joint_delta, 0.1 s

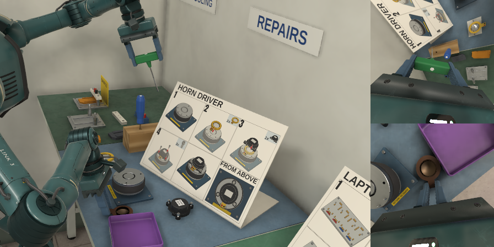R joints 46 47 -74 128 -141 95 95, 363 -175 17, 28 -10 -95, -34 -94 0, 15. L joints 102 38 -75 98 87 -99 128, 511 149 337, 34 -6 -94, -87 36 -34, 75. Torso joints 384. Base. Camera 293 -1089 707, 25 87 -42, 97 -24 9

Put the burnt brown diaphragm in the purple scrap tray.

R504498504505506508501485 L500500500500500500500490 B500500500
